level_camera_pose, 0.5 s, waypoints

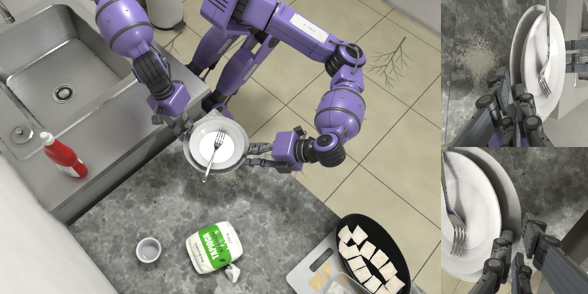R -74 920 515, 35 92 -18, -82 39 42, 7. L 108 926 441, -77 59 24, -57 -80 17, 2. Camera 1044, 2 90 44, 100 -3 0
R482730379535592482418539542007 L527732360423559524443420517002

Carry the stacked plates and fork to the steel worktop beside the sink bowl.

R470723391533592479421539548000 L513724370424559529445419522000
